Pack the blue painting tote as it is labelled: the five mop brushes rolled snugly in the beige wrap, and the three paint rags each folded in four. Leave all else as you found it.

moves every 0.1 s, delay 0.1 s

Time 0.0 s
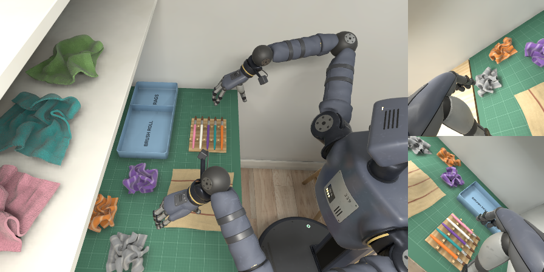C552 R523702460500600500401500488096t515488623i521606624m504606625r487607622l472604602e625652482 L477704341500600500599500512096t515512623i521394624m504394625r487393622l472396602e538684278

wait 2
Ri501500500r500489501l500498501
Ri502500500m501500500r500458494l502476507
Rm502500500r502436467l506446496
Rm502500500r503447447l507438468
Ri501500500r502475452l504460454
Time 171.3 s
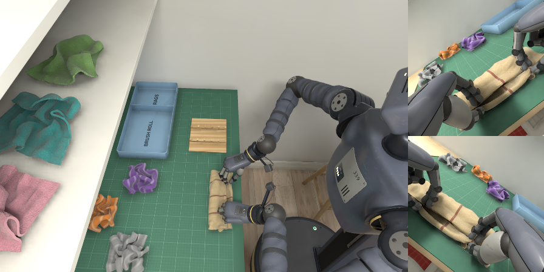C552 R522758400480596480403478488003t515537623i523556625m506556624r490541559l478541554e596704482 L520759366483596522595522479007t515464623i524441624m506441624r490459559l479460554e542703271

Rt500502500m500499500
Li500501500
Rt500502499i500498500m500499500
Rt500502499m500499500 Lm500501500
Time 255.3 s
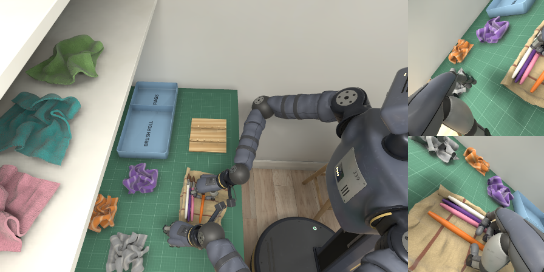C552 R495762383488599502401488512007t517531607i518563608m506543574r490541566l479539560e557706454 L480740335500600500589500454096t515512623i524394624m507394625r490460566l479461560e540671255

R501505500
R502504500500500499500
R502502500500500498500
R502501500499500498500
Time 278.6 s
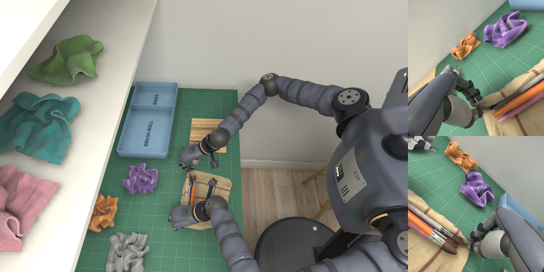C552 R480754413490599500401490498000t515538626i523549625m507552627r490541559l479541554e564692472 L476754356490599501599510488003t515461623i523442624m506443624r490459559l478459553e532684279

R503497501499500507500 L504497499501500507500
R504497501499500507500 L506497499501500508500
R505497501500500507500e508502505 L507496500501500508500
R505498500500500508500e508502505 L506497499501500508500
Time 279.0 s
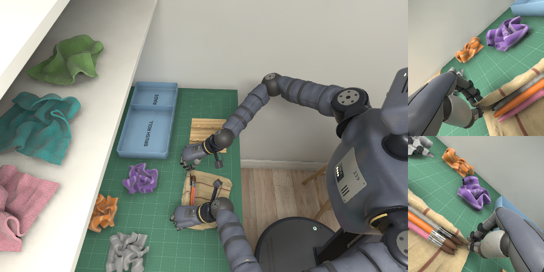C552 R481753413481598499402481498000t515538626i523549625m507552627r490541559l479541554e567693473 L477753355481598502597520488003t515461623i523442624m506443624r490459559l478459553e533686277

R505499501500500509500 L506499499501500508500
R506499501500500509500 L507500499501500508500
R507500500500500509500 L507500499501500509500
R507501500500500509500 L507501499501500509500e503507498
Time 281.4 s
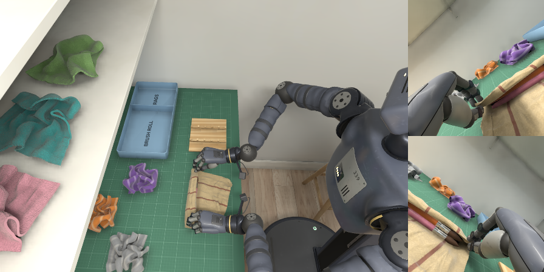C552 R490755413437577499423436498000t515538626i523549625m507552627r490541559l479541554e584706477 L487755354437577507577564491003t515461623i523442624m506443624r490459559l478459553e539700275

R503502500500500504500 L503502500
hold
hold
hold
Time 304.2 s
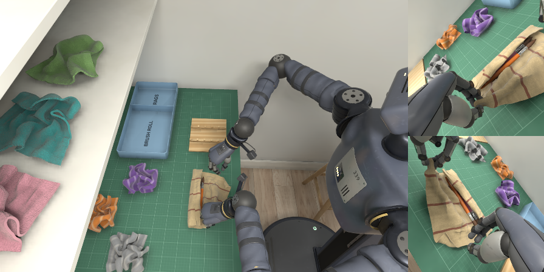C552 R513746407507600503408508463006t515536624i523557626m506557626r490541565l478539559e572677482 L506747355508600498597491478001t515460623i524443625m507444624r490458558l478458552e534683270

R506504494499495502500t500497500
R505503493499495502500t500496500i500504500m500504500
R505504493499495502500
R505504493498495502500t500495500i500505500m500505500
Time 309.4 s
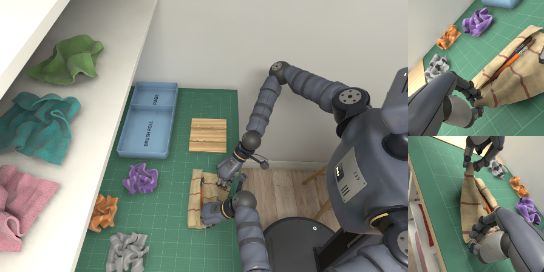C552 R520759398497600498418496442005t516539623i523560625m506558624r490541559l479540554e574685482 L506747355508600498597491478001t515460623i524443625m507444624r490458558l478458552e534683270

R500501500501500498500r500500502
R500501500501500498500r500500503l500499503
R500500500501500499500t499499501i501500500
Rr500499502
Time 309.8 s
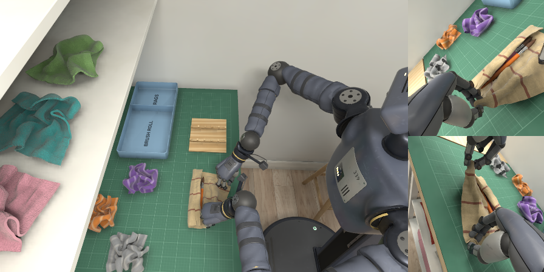C552 R520760398500600499418500442007t516537624i523560625m506559625r490541562l478540556e573684481 L506747355508600498597491478001t515460623i524443625m507444624r490458558l478458552e534683270

Rr500499502l501500501
Ri500499500m500499501l501500501
Rt500503499i500498500m500498500
Rt501507498i499496499m500496499r500501498l500500499
Rt501507498i499496499m500496499r500500497l500500498
hold
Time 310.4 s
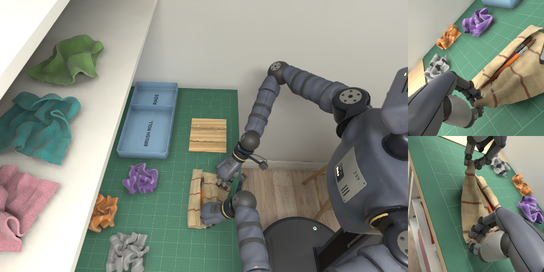C552 R520760398500600500418500442002t515540624i523557625m506556624r490541563l479540557e573684481 L506747355508600498597491478001t515460623i524443625m507444624r490458558l478458552e534683270

Rt500503499r500500497l500501498
Rl501501498
Ri500498499m500498499r500501498l500501498
Rt500503499r500501498l500501498
R500499500
R500498500
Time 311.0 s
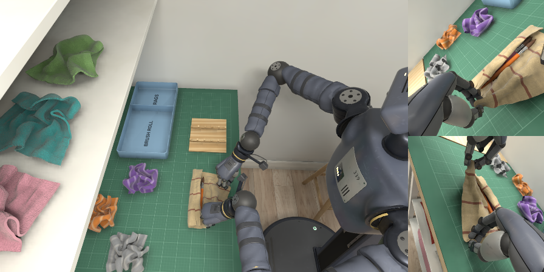C552 R520760398500600500418500442000t515541623i523556624m507555624r490541559l478541553e573684481 L506747355508600498597491478001t515460623i524443625m507444624r490458558l478458552e534683270

R500497500r499501499
R500496501
R500496502500501500500
R499496502500502500500
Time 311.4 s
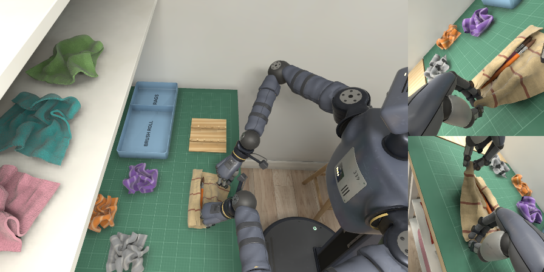C552 R520758398500600500418500442000t515541623i523556624m507555624r490542558l478541552e573684481 L506747355508600498597491478001t515460623i524443625m507444624r490458558l478458552e534683270

R498495504501503499500
R497494505501504499500
R497493505500504499500
R497494505500504499500
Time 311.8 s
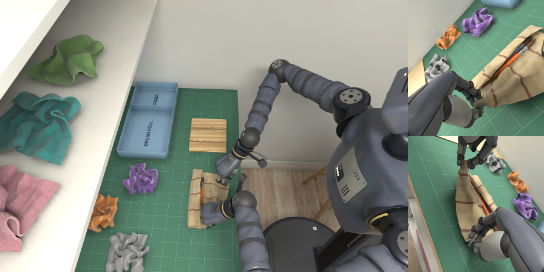C552 R520756400501600500415501447000t515541623i523556624m507555624r489542558l478541552e573683482 L506747355508600498597491478001t515460623i524443625m507444624r490458558l478458552e534683270

R497494506501504499500
R498494506501505499500
R498494506501505499500
R497494505501504499500
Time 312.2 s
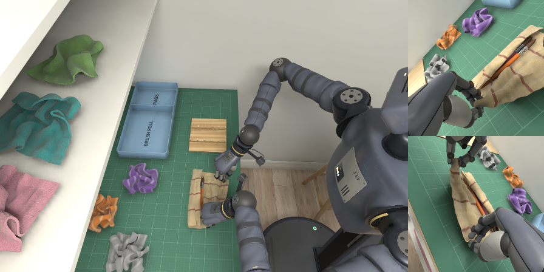C552 R518754402503600501412503453000t515541623i523556624m507555624r489542558l478541552e574681482 L506747355508600498597491478001t515460623i524443625m507444624r490458558l478458552e534683270

R497494505501504499500 L500500501
R497494505500504499500
R498494505500504499500e500495501
R498494505501504499500e499494501
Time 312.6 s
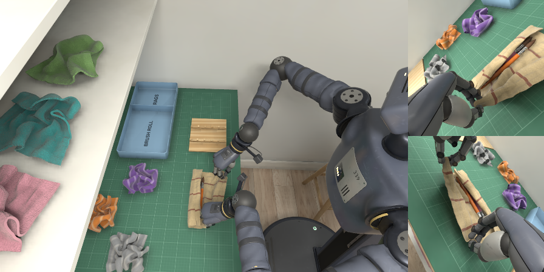C552 R517751405504600502409504458000t515541623i523556624m507555624r489542558l478541552e574680483 L506747355508600498597491478001t515460623i524443625m507444624r490458558l478458552e534683271

Re498495500
hold
hold
R495497500500501499500 L497498500500500499500
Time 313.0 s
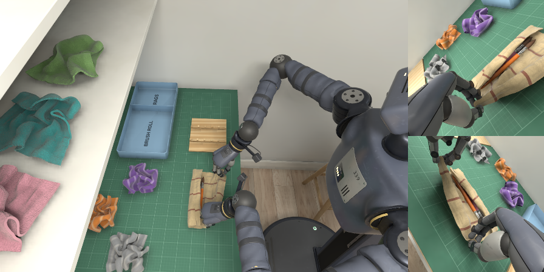C552 R517750406505600502408505461000t515541623i523556624m507555624r489542558l478541552e574678483 L506747355508600498597491478001t516460623i524443625m507444624r490458558l478458552e534683271

R491493501500502497500 L494497500501500498500
R489491501500502497500 L493496500501500498500
R489491500500502497500 L493497500501499498500
R489490500500502497500 L494496501501499497500
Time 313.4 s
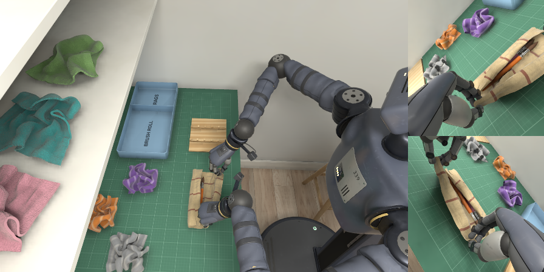C552 R513747406509600502408509463000t515541623i523556624m507555624r489542558l478541552e572677482 L503746355511599499597489478001t516460623i524443625m507444624r490458558l478458552e534682270

R489491501500502497500 L494496501501500497500
R489491500500502497500 L494497500501500498500
R489491500500502496500 L493497500501500498500
R488492501500502496500 L493497500501500498500
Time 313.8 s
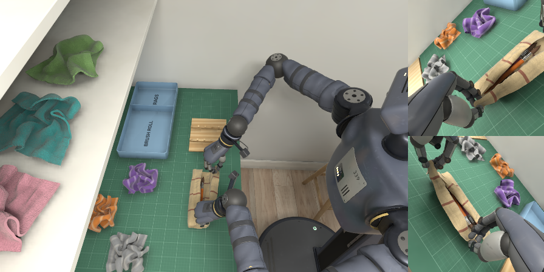C552 R509743406514599502407513466000t515541623i523556624m507555624r489542558l478541552e569675480 L501745355515599500597486478001t516460623i524443625m507444624r490458558l478458552e534682271

R488493501500502497500 L493497500501500497500
R487494500500502496500 L491498500500500497500
R485494500500502496500 L490498501500500496500
R484496501499502496500 L489499501501499495500
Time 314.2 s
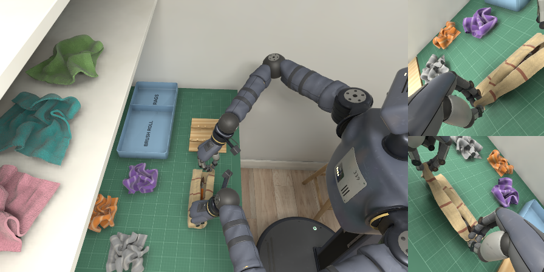C552 R503740406520598501407519468000t515541623i523556624m507555624r489542558l478541552e565673478 L497744356519598501596481478001t516460623i524443625m507444624r490458558l478458552e533681271

R484498501499503495500 L488499500501499495500
R484498501500503495500 L488499501501500496500
R483498501500503496500 L489499501501500496500
R483499501500503496500 L489500500501499495500
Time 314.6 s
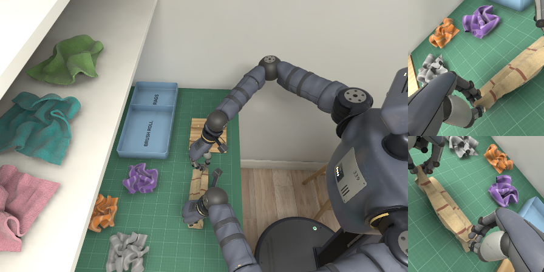C552 R496739407527596499407525472000t515541623i523556624m507555624r489542558l478541552e560673474 L493743356526596503594475478001t516460623i524443625m507444624r490458558l478458552e532681274

R484501501500502495500 L489501500501499495500
R485502501500502495500e488499488 L489501501500500496500
R485503501500503496500e489497489 L490502501500500496500
R486504501500503497500e490500489 L491502500500499496500e497497508
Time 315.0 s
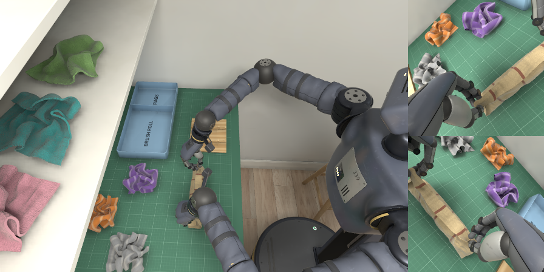C552 R490739407534594498409532475000t515541623i523556624m507555624r489542558l478541552e555673469 L488744357533594503592468479001t516460623i524443625m507444624r490458558l478458552e531681277

R487505501500502497500 L492503500500499496500
R488505501500502496500 L492503500500500497500
R488506501500502496500 L492504500501500497500
R487506500500502497500 L492504500501500497500
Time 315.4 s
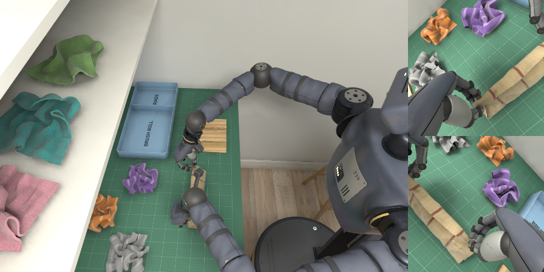C552 R484741408539592496410537479000t515541623i523556624m507555624r489542558l478541552e551673464 L485745357538592504591463480001t516460623i524443625m507444624r490458558l478458552e530681280

R488506500500502497500 L493504500500499497500
R493503500 L496502500500499498500
R498501501 L499500500500500499500
hold
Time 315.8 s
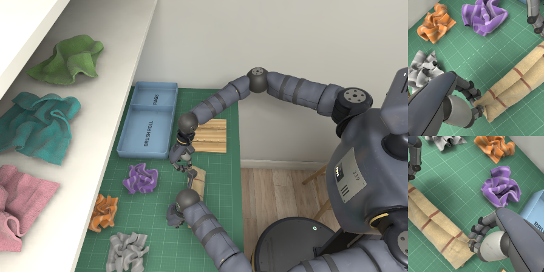C552 R480743408542591495411541480000t515541623i523556624m507555624r489542558l478541552e547675460 L482746357542591505589460480001t516460623i524443625m507444624r490458558l478458552e530682283

hold
hold
R497503500500500498500 L497502500500500499500
R495506500501500497500 L495504500499500497500
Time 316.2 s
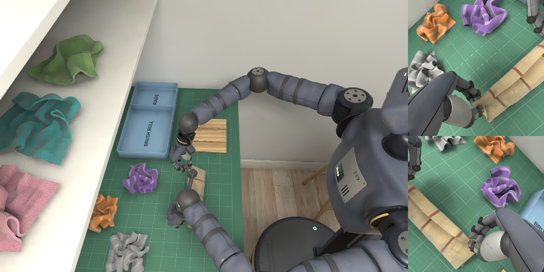C552 R480744408542591495411540480000t515541623i523556624m507555624r489542558l478541552e547675460 L482746357542590505589459480001t516460623i524443625m507444624r490458558l478458552e530682283

R494507499501500497500 L494505501499500496500
R494507500501500497500 L494505501499500497500
R494506500501501497500 L495505501499500497500
R494506500501500497500 L495505500500500497500
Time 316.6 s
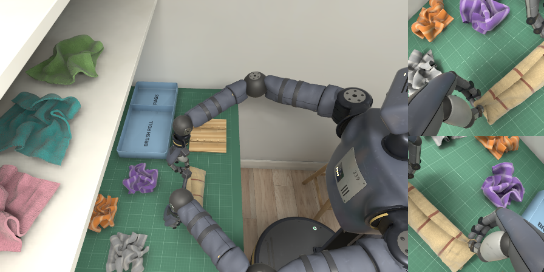C552 R478747408547588496413545481000t515541623i523556624m507555624r489542558l478541552e545677455 L480748357547588503587455481001t516460623i524443625m507444624r490458558l478458552e529683288

R494507500501500497500 L495506500500500497500
R495508500501500497500 L494507500499500497500
R496508500500500497500 L495507501499500497500
R497508500500500497500 L497506501499500497500
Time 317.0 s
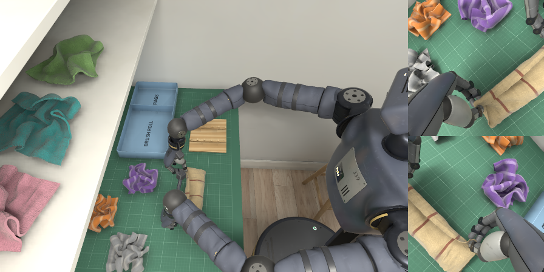C552 R476750408551586497415550482000t515541623i523556624m507555624r489542558l478541552e542679450 L478751357551586503585450481001t516460623i524443625m507444624r490458558l478458552e529684293

R498508500501500497500 L497506500499500497500
R498508500501500497500 L497506500499500498500
R498508500501500497500 L497507500499500498500
R498508500501500497500 L497507500500500497500
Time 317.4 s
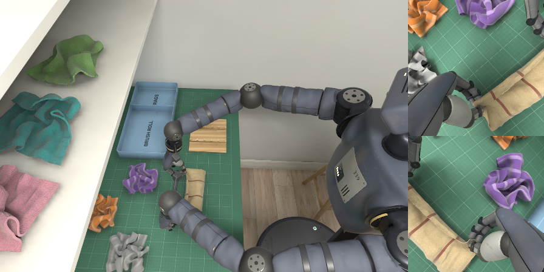C552 R475753408555584498418554482000t515541623i523556624m507555624r489542558l478541552e540681445 L476754357555584501582446482001t516460623i524443625m507444624r490458558l478458552e529685298

R498508500501500497500 L497507500500500497500
R498508500501500498500 L498507500499500498500
L499504500
hold
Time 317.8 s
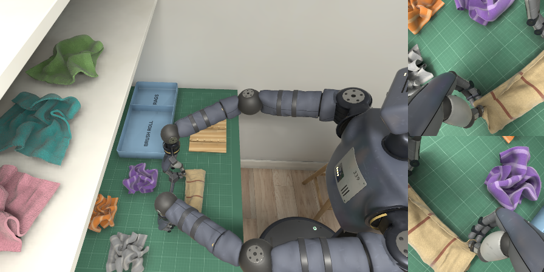C552 R474757408558581499420557483000t515541623i523556624m507555624r489542558l478541552e538683439 L476757357558581501580443482001t516460623i524443625m507444624r490458558l478458552e530686304

R500500500500500500500 L500500500500500500500
hold
hold
hold
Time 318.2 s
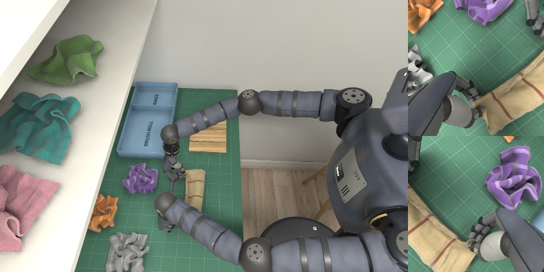C552 R474757408558581499420557483000t515541623i523556624m507555624r489542558l478541552e538683438 L475757357558581501580443482001t516460623i524443625m507444624r490458558l478458552e530687305

hold
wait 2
R498500500500500501500 L499500500500500501500
R496500500499500502500 L497500500500500502500
R495501500499500502500 L497501499501500502500
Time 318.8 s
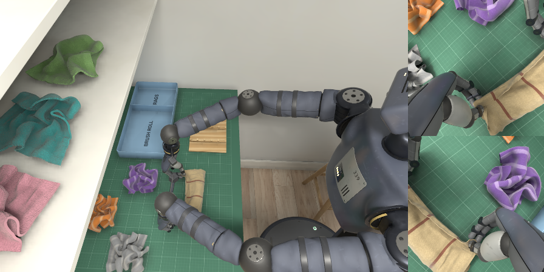C552 R473757408557582499419556483000t515541623i523556624m507555624r489542558l478541552e538683438 L475757357557582501581444482001t516460623i524443625m507444624r490458558l478458552e530687304

R495501501499500502500 L497501499501500502500
R496502500500500503500 L498502500501500503500
R497502500500500504500 L498502501501500503500
R499503500499500503500 L500503500500500503500
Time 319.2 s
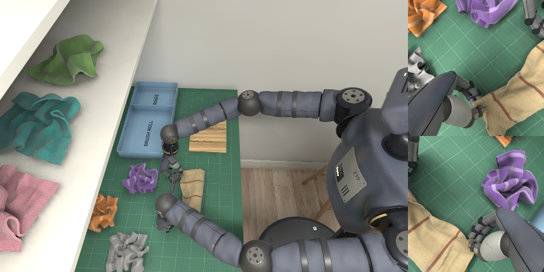C552 R471758408554584498417553482000t515541623i523556624m507555624r489542558l478541552e538684438 L474758357554584502583447481001t516460623i524443625m507444624r490458558l478458552e530687303

R500503500499500503500 L501503500500500503500
L501502500501500502500
hold
R500500500
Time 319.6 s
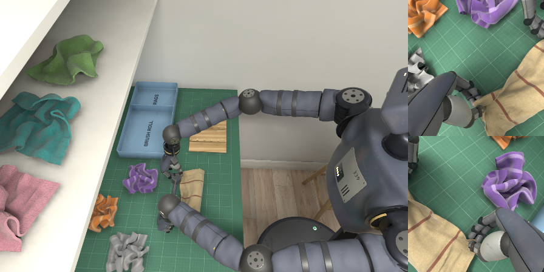C552 R471759408551586497415550482000t515541623i523556624m507555624r489542558l478541552e539684440 L474759357551586503584450481001t516460623i524443625m507444624r490458558l478458552e530688300

L500500500
hold
hold
hold
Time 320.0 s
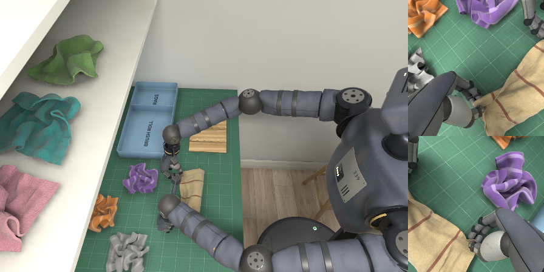C552 R471759408551586497415550482000t515541623i523556624m507555624r489542558l478541552e539684440 L474759357551586503584450481001t516460623i524443625m507444624r490458558l478458552e530688300

hold
R501499500i500499500 Lt500495499i499502500m499502500
Rt500501499i500500501m499500500r500500502l501499501 L501499500t501492498i499504499m499504499
R501498501t500496501i500502501m500503501r500499504l501499504 L501498499t500496499i499502499m500502499r500500502l501501501
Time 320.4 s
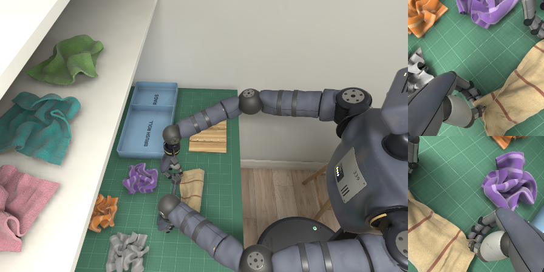C552 R471759408551586497415550481000t515541623i523556624m507555624r489542558l478541552e539684440 L474759357552586503584450481001t516460623i523443625m506444624r490458558l478458552e530688300

R502498501t500492501i500505501m500506501r501497505l501498505 L501498499t500504501i500497500m500497500r500501505l501503503
Rt500491501i500505500m500507501r500499506l500499503 L501498499t500510501i500494500m500493501r500501504l500501503
R501499500m500504500r500499505l500500502 Lt500510502i501494501r501503504l500501506
R501498500t500494500i500504500m500504500l500500502 L501499500t500510501i501493501m500493501r500502504
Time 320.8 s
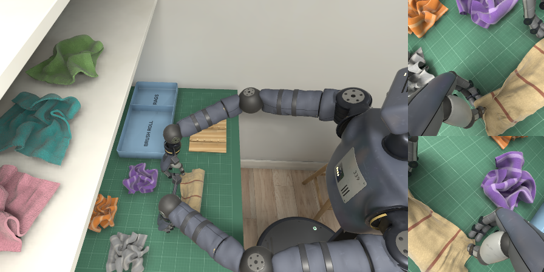C552 R472758409551586497415550482012t515534624i523561625m506561625r490540564l479539557e540684442 L474758357551586503584450481009t515465624i523440625m506440625r490459562l478460555e530688299

R501497500i500504500m500503500 L501498499500500501500r500501503l501501503
R499497502500500504500t500495500i500505500m500505500e502494509 L499496498499500504500t500505500i500496500m500495500
R498496503500499507500l500500501 L497495497500500507500r500499501
R498495504500499508500t500495500i500504500m500505500 L496495496500501508500t500504500i500497500m500496500
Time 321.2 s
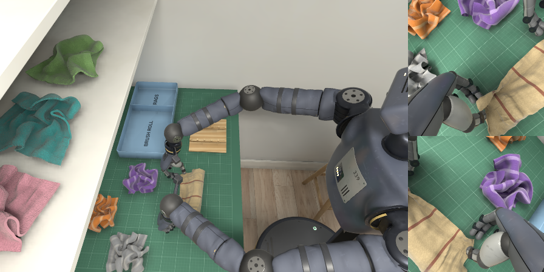C552 R471757409548588497414547481022t515529624i523565625m506565625r490540566l478539559e540683444 L474757357548588502586453481023t515472624i524434626m506434625r490461565l479461559e530687297

R498494502500499509500i500504500m500504500 L497495495500501509500i500497500e499493483
R500493499500500508500t500495500i500505500m500505500 L499493496500502508500t500503500i500497500m500498500
R503492496500502506500t500496500 L501492495500502506500t500502500i500497500m500498500
R505491493501502506500t500495500i500505500m500505500 L503492495500502505500
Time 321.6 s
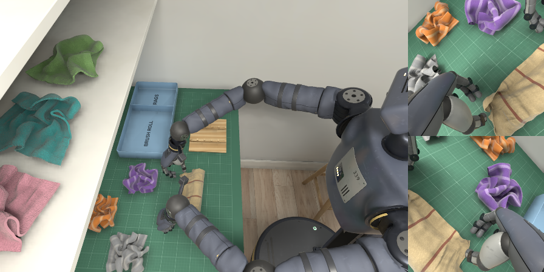C552 R470754409537593498409536481032t515524624i523570625m506571625r490540566l478539559e543681451 L472754355537593501591464479030t515476624i524431625m506431625r490460566l479461559e530685290

R507491492501502506500t500496500 L504492495501503506500t500502500m500498500
R507491492501502505500t500494500i500505500m500505500 L504492495501503506500
R508491492501503505500 L504492494500502505500t500502500i500499500m500498500
R508491491500502505500t500494500i500505500m500505500 L503492495500503505500
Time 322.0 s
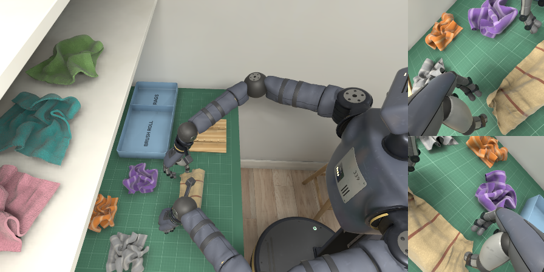C552 R473751406529596498405529485042t515518624i524576625m506576625r490540566l478539559e545678456 L474751352529596501593472475034t515478624i524429626m506429625r490460566l479461559e530683283

R507491492500502505500 L503491496500503505500t500502500i500498500
R507491492501502505500t500495500i500506500m500506500 L504491495500502505500t500501500
R507491491501502505500i500503500m500503500 L504492494500502505500t500502500i500498500m500499500
R507491492501502505500t500494500i500506500m500506500e502491505 L504492495501503505500t500501500
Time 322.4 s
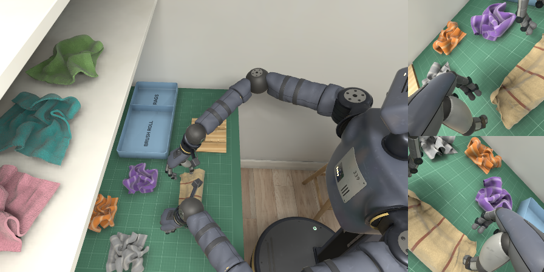C552 R476747402521598498403521488053t515513624i524581625m506581625r490540566l478539559e547676459 L475748350521598500594479472037t515479624i524427626m506427625r490460566l479461559e531681277

R507492492501503505500t500497500i500503500m500503500 L504492495501503505500t500502500m500498500
R507491491500503505500t500494500i500506500m500506500 L504492495500503505500
R508491491500502505500t500497500i500503500m500503500 L503491495500502505500t500502500i500499500m500498500
R507491492501502505500t500494500i500506500m500506500 L504491495500502505500
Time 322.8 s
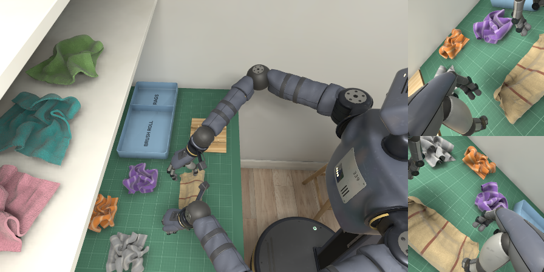C552 R478743398513599498401513492064t515508624i524586625m506587625r490540566l478539559e548673461 L476744348514599500594487468040t515481624i524426626m506426625r490460566l479461559e533680272

R507491492501502505500t500497500i500503500m500502500 L504492495500503505500i500498500
R507491492501502505500t501494500i500506500m500506500 L504492495500503505500t500501500m500499500
R507491492501502505500t501497500i500502500m500503500 L504492495501503505500t500502500i500498500m500499500e504493489
R508492491501502505500t500493500i500506500m500506500 L504492495501503505500m500499500e505494488
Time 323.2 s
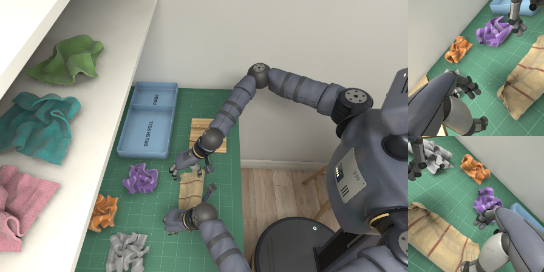C552 R481739395506600500400506495074t515502624i524592625m506592625r490540566l478539559e548672462 L477740346506600500593495464043t515482624i524424626m506424625r490460566l479461559e535678267

R507492492500502505500m500504500 L504493495500502505500
R504495495500501503500 L502496497
L500498499
L500500500500500500500
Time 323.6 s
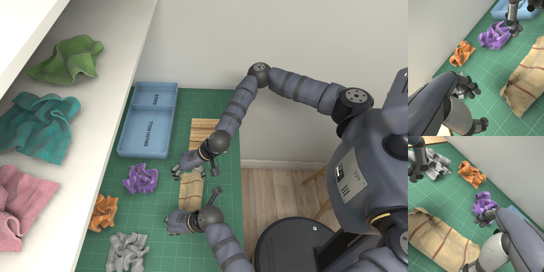C552 R483736392500600500400500498085t515496624i524597625m507596625r490540566l478539559e548671462 L478738344500600500592500462045t515483624i524423626m506423625r490460566l479461559e536677263

R500501500 L500500500
hold
Rt500499500i500502500m500501500r500500501
Rt500497500i499505500m499503500r500498511l501498506
Rt501494499i498506499m498507500r498513541l501500526
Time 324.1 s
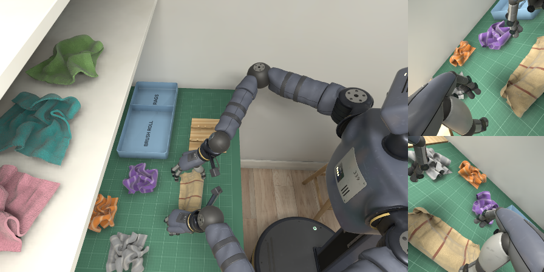C552 R483737392500600500400500498085t515496624i524597625m507596625r490540566l478539559e548671462 L478738344500600500592500462045t515483624i524423626m506423625r490460566l479461559e536677263

Rt501493499i497506499m498508500r496543554l497523546
Ri498504499m498507500r497568541l492559539
Rr499549518l492563518
Rt500499500r501524501l495540499
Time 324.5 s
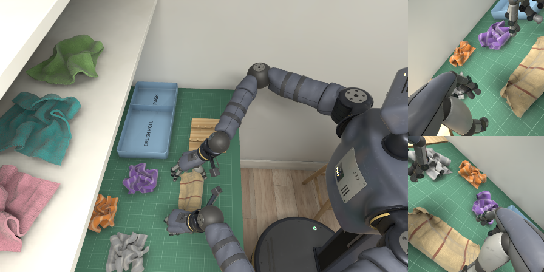C552 R483737392500600500400500498096t515489623i521605624m504605625r486576622l476559606e548671462 L478738344500600500592500462045t515483624i524423626m506423625r490460566l479461559e536677263

Rr501510498l500517493
Rt500502501i500498501m500498500r500506498l501505498
R502502497500501500500r500504499l501502499 L500500497
R503505495500502500500t500503501i500496501m500496500r500498500 L501499494
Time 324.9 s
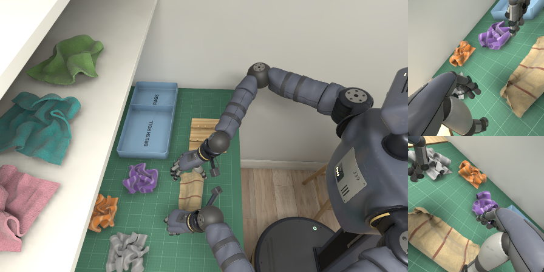C552 R483737392500600500400500498096t515488623i521605624m504606625r487604622l472603603e548671462 L478738344500600500592500462045t515483624i524423626m506423625r490460566l479461559e536677263

R503507494500502500500t500504501i500498501m500499500r500497500l500498501 L502499492
R503506494500502500500t500509502i500496501m500497500r500495500l500498501 L502499492
R503506494t500503501i500498500m501500500 L501499493
R504507494500502499500t500505501i500497501m500498500r500495500l500498501 L501499493
